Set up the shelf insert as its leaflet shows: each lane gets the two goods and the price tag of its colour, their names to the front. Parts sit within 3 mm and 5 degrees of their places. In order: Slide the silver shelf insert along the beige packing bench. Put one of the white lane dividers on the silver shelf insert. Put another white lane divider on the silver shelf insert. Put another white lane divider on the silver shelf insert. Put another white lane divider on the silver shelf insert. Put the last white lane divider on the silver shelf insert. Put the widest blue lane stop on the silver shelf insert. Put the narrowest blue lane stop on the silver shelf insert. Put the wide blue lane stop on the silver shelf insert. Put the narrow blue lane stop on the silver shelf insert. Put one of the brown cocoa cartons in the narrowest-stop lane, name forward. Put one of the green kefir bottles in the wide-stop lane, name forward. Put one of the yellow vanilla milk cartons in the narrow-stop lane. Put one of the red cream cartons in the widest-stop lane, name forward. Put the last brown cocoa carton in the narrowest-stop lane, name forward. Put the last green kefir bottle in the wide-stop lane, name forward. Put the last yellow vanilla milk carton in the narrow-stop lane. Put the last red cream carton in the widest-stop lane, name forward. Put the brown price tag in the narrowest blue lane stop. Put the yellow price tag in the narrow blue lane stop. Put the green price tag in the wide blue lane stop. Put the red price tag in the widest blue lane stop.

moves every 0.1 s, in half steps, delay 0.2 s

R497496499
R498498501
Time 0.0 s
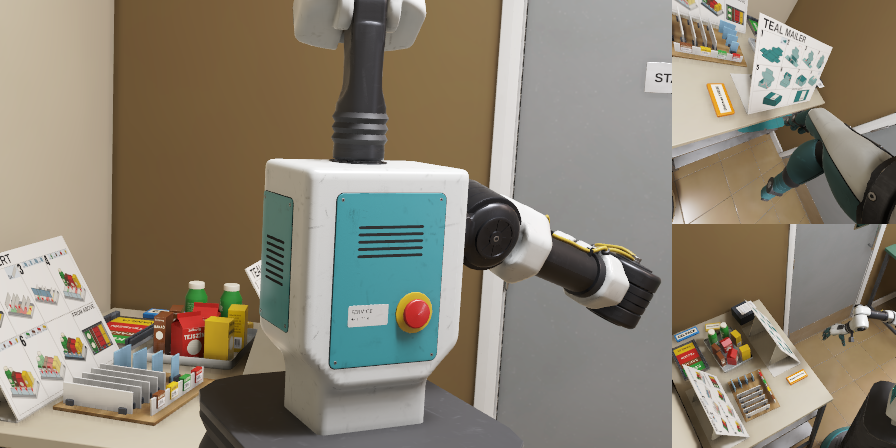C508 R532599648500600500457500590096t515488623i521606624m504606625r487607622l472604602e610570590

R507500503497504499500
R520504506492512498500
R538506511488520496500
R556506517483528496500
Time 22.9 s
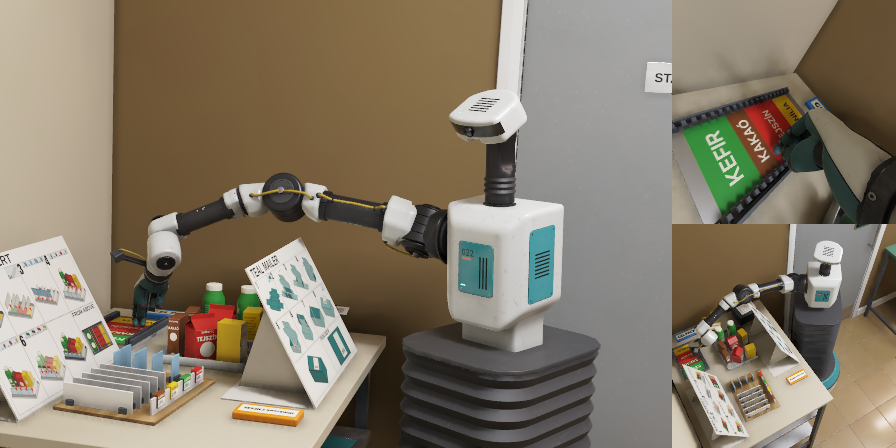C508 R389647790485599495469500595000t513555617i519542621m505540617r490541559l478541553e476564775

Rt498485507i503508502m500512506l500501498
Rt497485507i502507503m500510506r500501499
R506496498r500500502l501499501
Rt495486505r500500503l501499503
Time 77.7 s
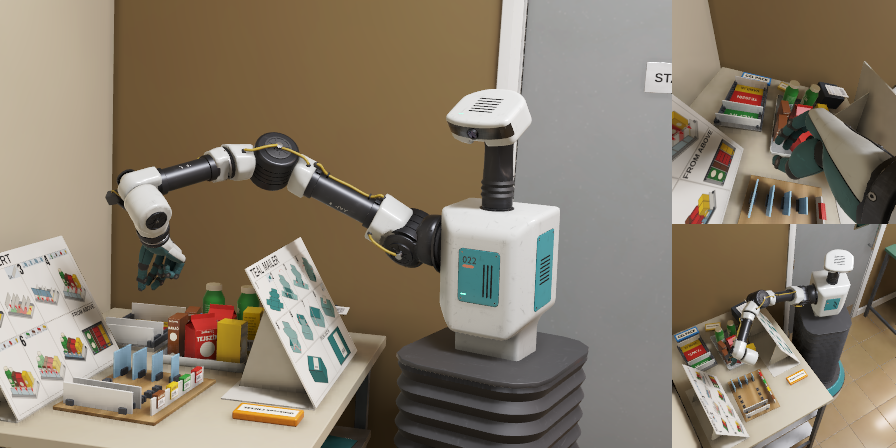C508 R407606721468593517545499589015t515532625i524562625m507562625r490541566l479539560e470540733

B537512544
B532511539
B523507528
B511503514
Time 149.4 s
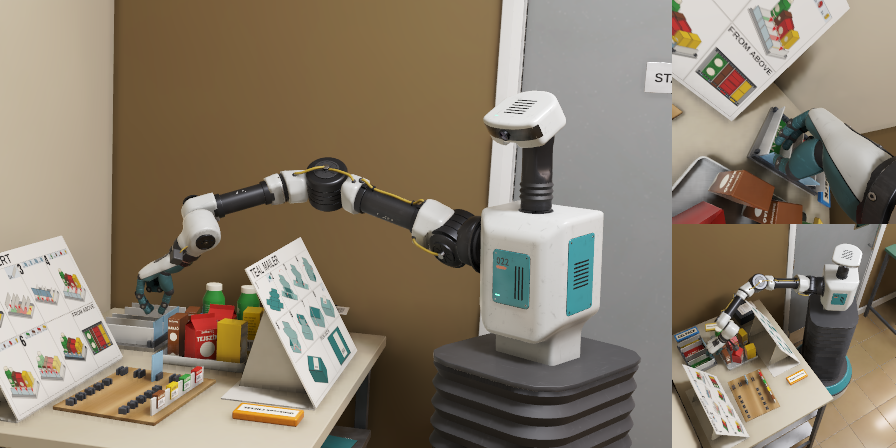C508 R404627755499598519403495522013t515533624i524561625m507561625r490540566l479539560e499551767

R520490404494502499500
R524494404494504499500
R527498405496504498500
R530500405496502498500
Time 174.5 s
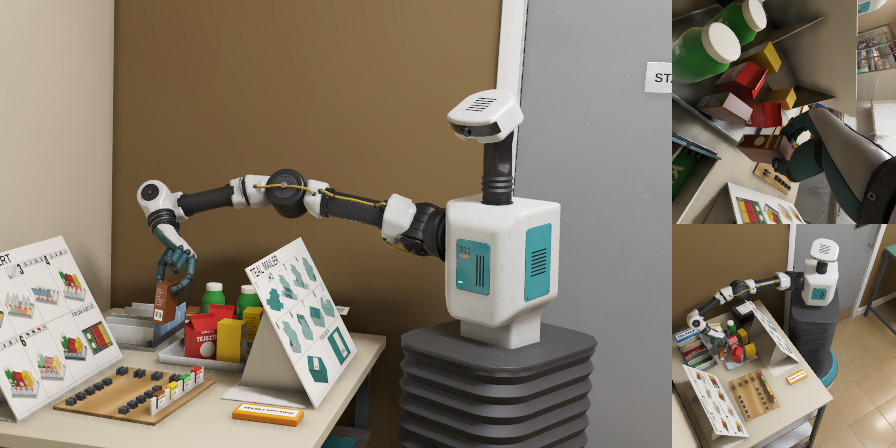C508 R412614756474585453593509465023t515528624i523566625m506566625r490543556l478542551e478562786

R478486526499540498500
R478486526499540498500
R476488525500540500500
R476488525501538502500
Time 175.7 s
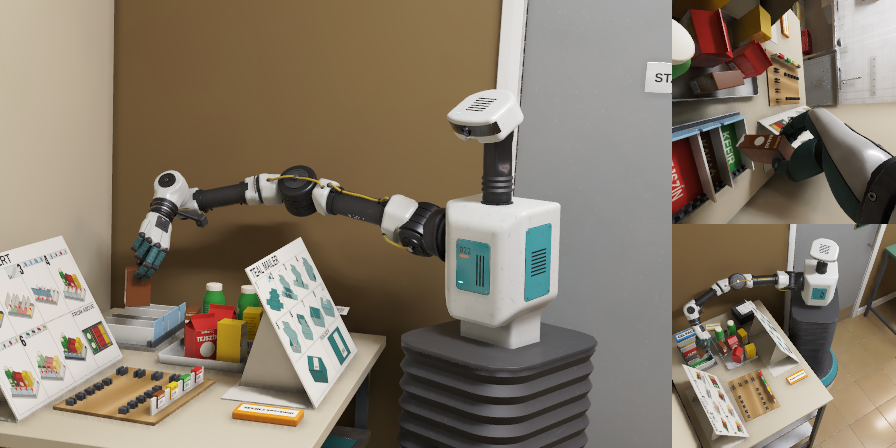C508 R392611774449585491533509406023t515528624i523566625m506566625r490543556l478542551e484561799

hold
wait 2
R509494499
R511494498
hold
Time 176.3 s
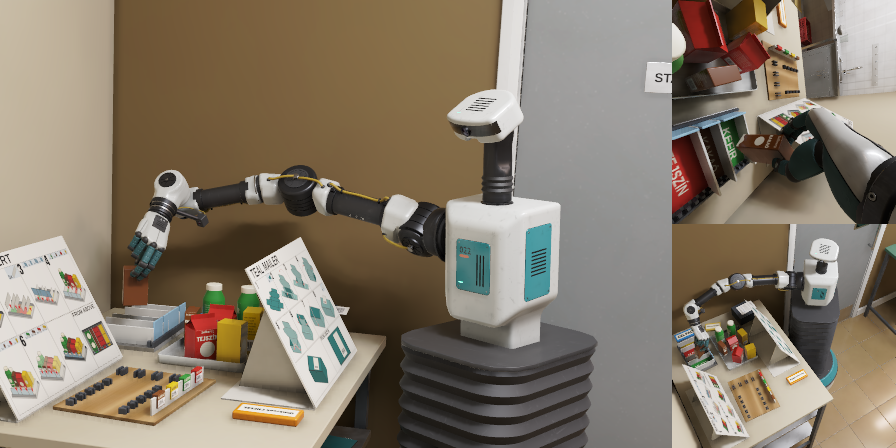C508 R391611774448585493529510405023t515528624i523566625m506566625r490543556l478542551e484561799

hold
hold
R494498509506516501500
R480500517508532502500
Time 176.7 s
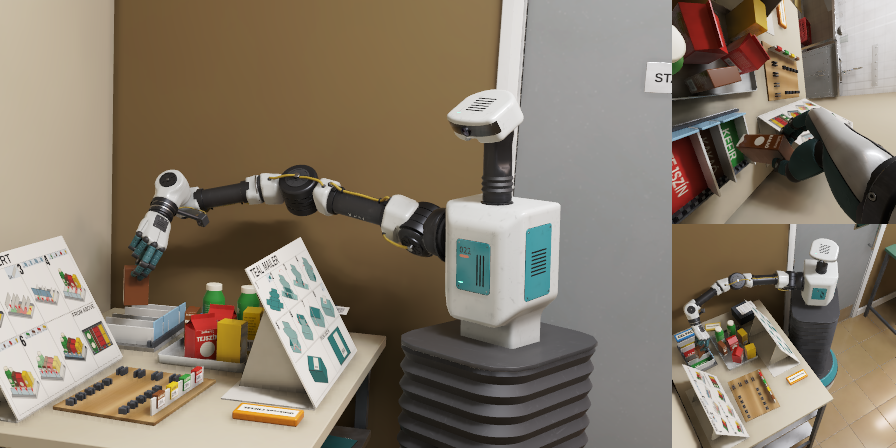C508 R391610774448585493530510405023t515528624i523566625m506566625r490543556l478542551e484561800

R475504521508538502500
R477508520508538502500
R480512517509536504500
R484516515509534504500
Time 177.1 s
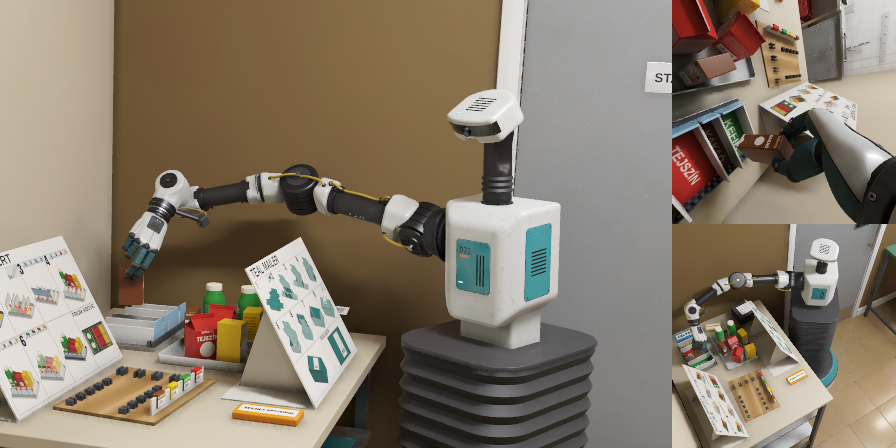C508 R387612778448585506512514402023t515528624i523566625m506566625r490543556l478542551e485561800

R489518512508528502500
R494518506507522500500
R499510503506512501500
Rt500516495i499491497
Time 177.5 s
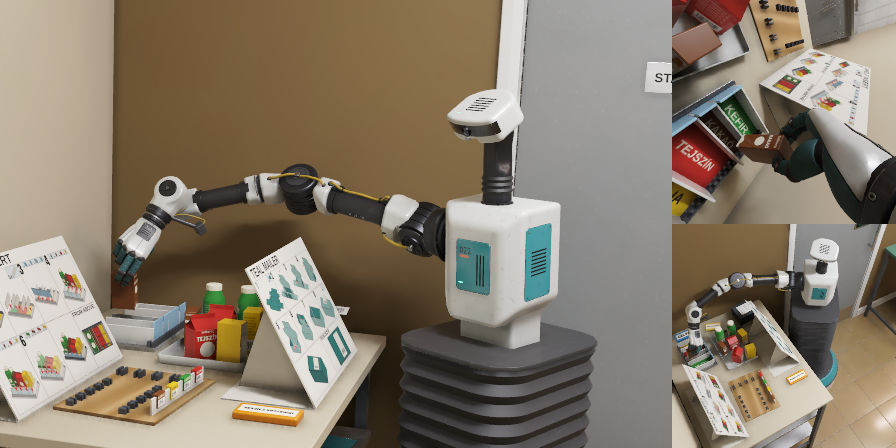C508 R382616782450583524488520403023t515528624i523566625m506566625r490543556l478542551e484560799

hold
hold
hold
R507504500497504499500
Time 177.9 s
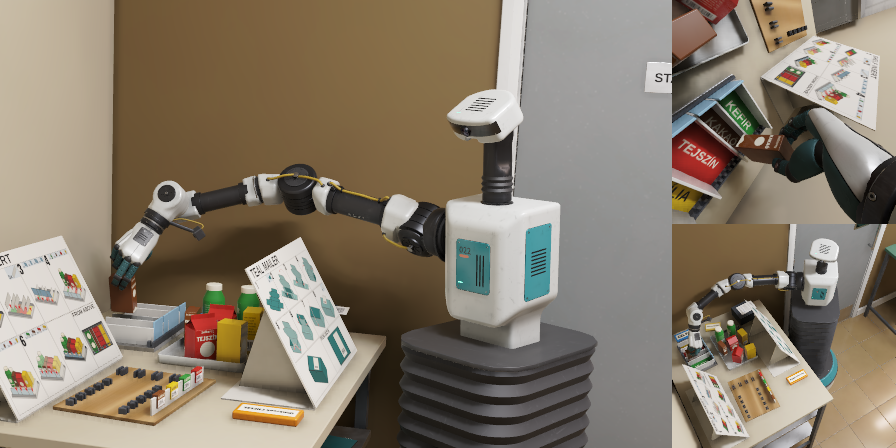C508 R381618782451583528482523404022t514528624i523565625m506566625r490543556l478542551e484560799

R507514500497506499500
R506518498
R505512497
R508506497498500501500
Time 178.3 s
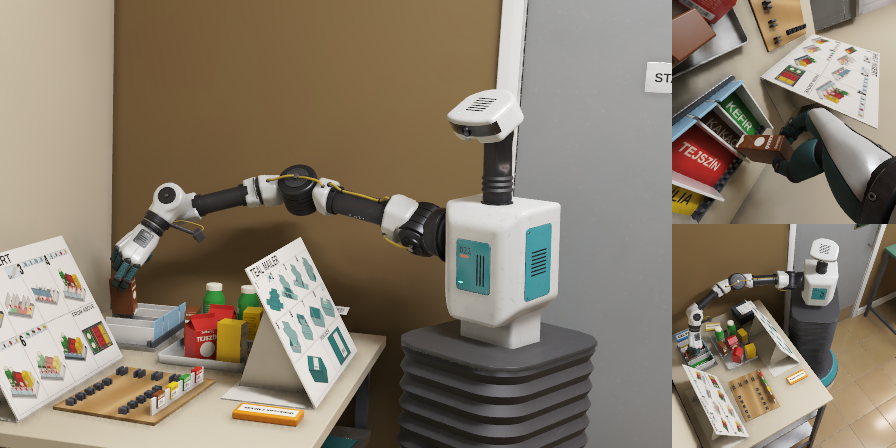C508 R381620782452583528480521404022t514528624i523565625m506566625r490543556l478542551e484561799

R507500500
R507498503496500500500
R508500505494500502500
R510508508489500502500
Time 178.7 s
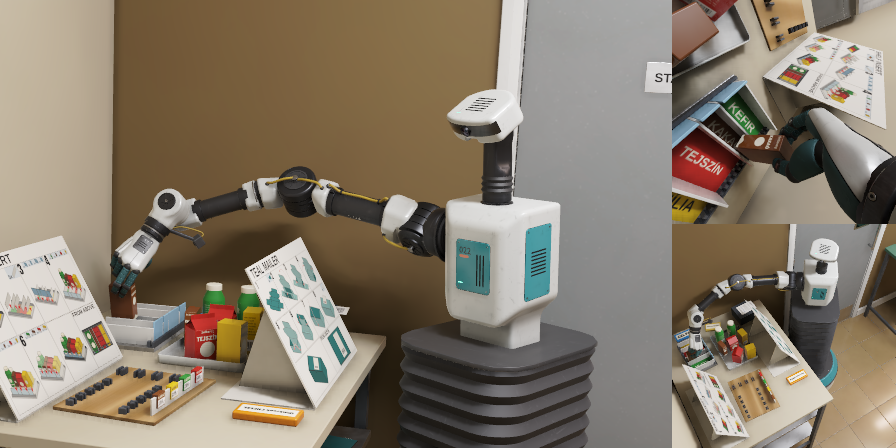C508 R381623782452583528480521404022t514528624i523565625m506566625r490543556l478542551e484562799

R509512511486500504500
R509514511486500504500t502516496
R509514511488500503500
R509512511488500503500
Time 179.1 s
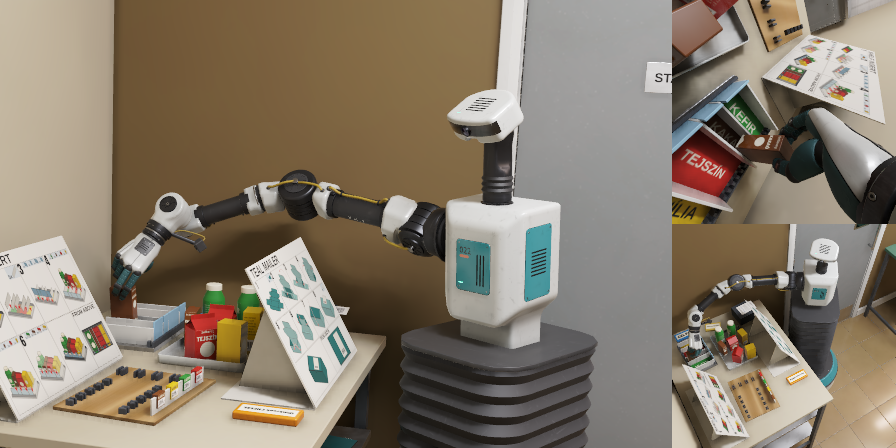C508 R381626784451585521480512403022t514528624i523565625m506566625r490543556l478542551e485566802

R509512511488500503500
R510510508488500503500
R509508506489500502500
R509504504
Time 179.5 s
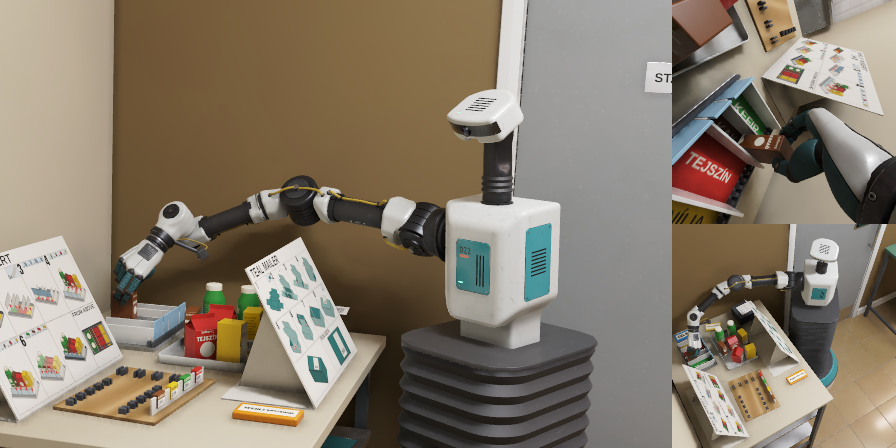C508 R382629786449585514480504402023t514528624i523565625m506566625r490543556l478542551e486568804

R508500502
R508498497
R508498497
R508498497
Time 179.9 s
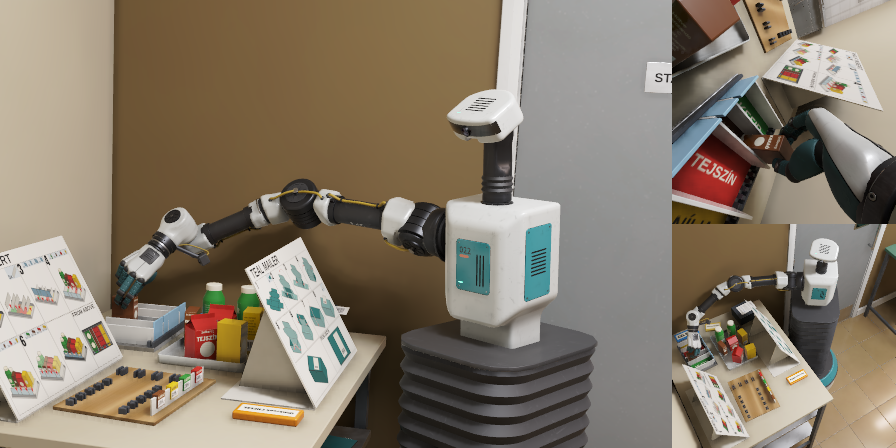C508 R382632787449585510480499402023t514528624i523565625m506566625r490543556l478542551e486570804

R507500500
hold
hold
R506494498
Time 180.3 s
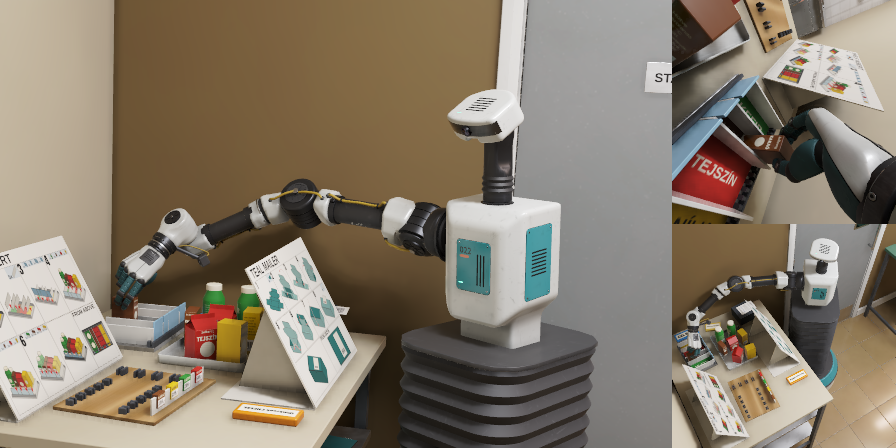C508 R382632786449585510480499402022t514528624i523565625m506566625r490543556l478542551e486570804

Rt503516495
hold
hold
hold
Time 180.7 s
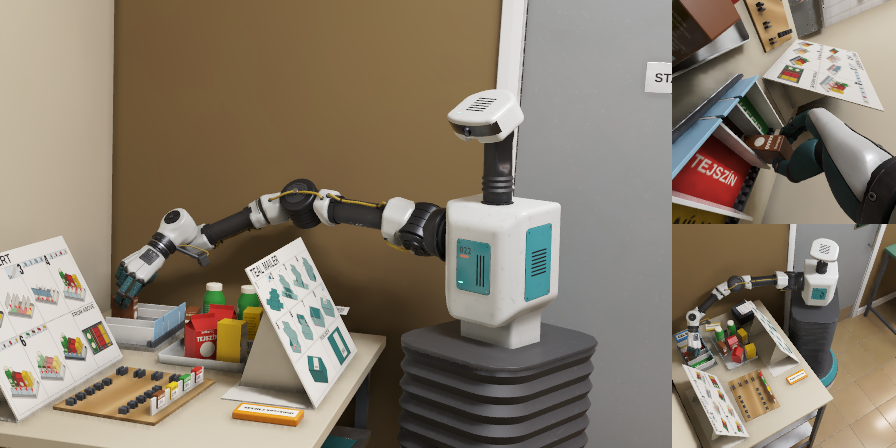C508 R382632786449585510480499402022t514528624i523565625m506566625r490543556l478542551e486570804

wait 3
Rt502516496m500493497
Rt501508498i500496499m500497498
Rt500499500i500501500m500501500
Rt500498500i500502500m500502500
Rt500496500i500504500m500504500
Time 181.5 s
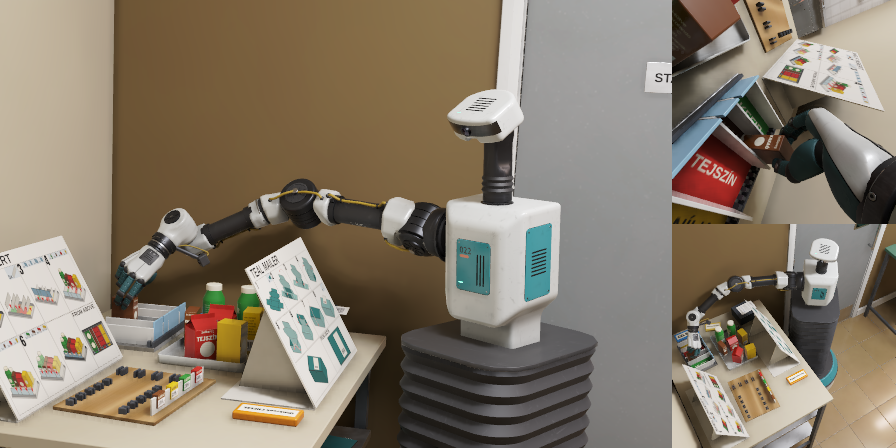C508 R382632786449585510480499402023t514528624i524565625m506566625r490543556l478542551e486570804

Rt501488500i500512500m500512500r500498502l500499502
Rt501488500i500512500m500512500r500499504l500499503
Rr500497505l501498506
Rt500497500i500503500r500499506l501499503
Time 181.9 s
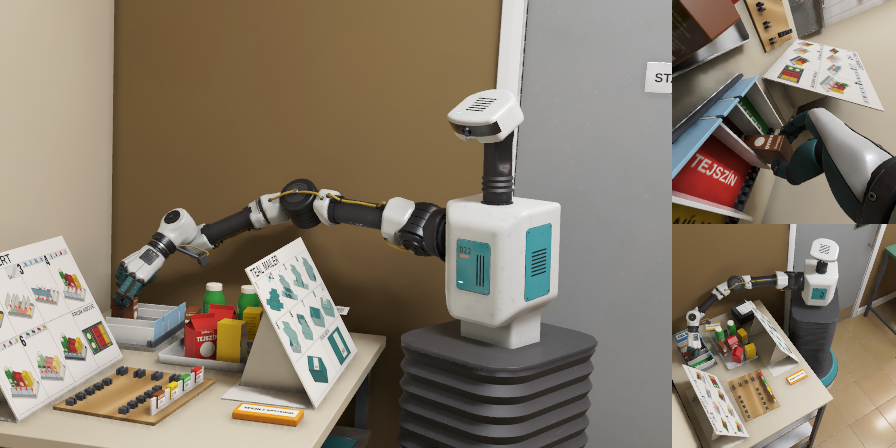C508 R382632786449585510480499402035t514522624i524571625m506572625r490542556l478542551e486570804

hold
Rr500501503l500500502
R511478498500496500500r500500502
R514456496501488497500r500500502
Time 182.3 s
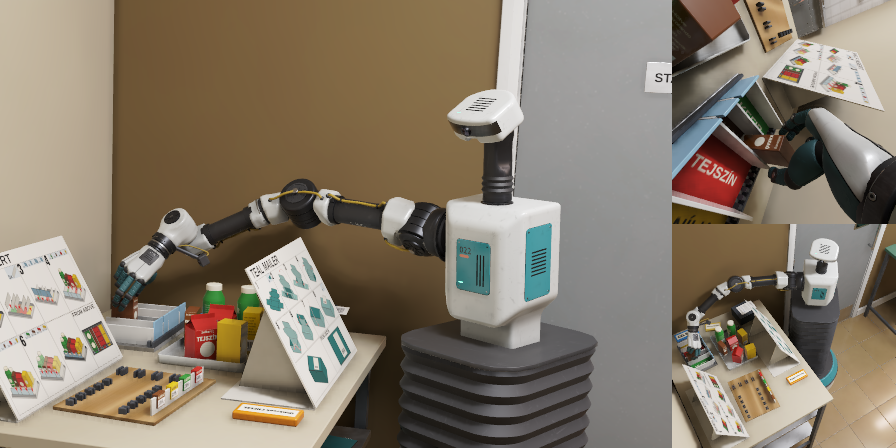C508 R382632786449585510480499402051t515513624i524580625m506580625r490540563l479540556e486570804

R521440489502480496500r500500502l500500502
R531438478506472494500
R539448468508468490500
R546462461509466487500l501499501
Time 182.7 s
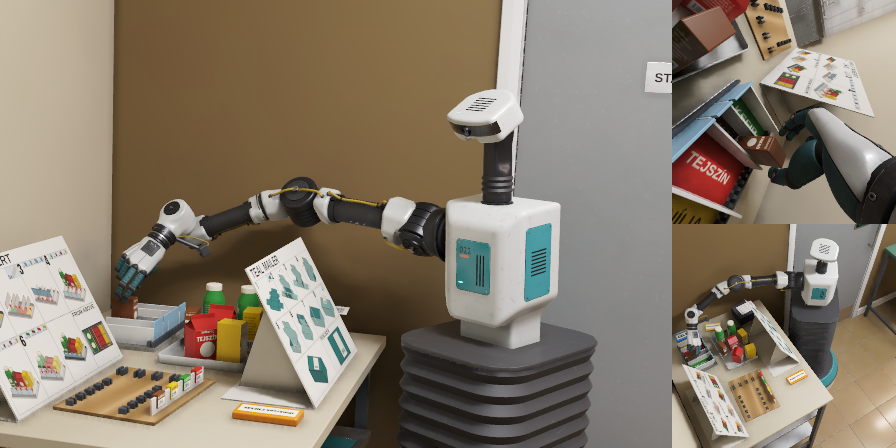C508 R383625785450586506488500401051t515514624i524580625m506580625r490540565l478540558e486568804

R547474455507464488500
R549482454508464490500
R549486454510464489500
R550486452509464487500
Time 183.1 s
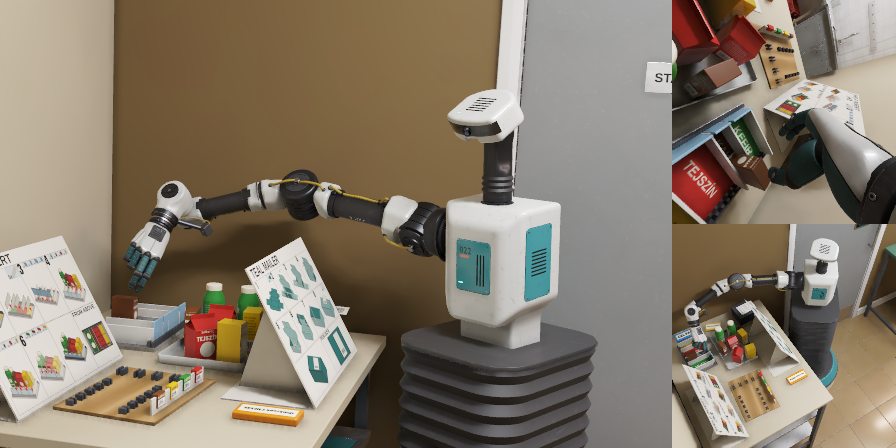C508 R391617778455589500512506401051t515514624i524580625m506580625r490540566l479539560e485564801

R550490452507464488500
R550490452508464490500
R549488454508466490500
R551488453508466490500
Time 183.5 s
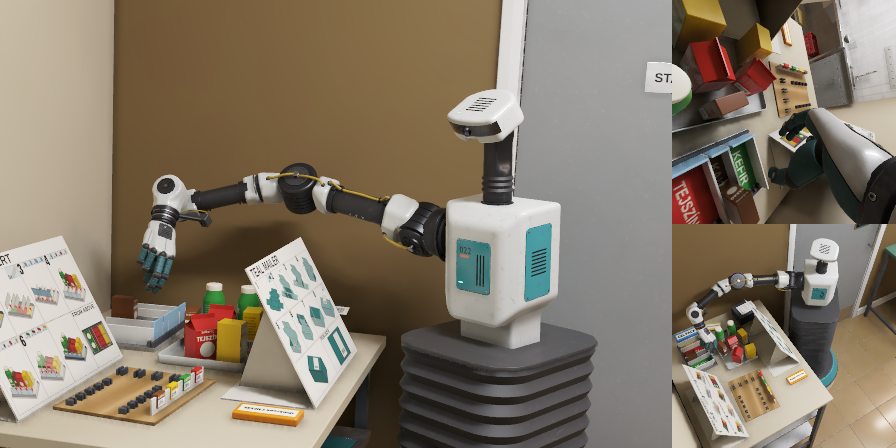C508 R401616768463593495539510408051t515514624i524580625m506580625r490540566l479539560e484559798

R551490453507464488500
R549488454507464488500
R549488454510464489500
R549488454510466489500
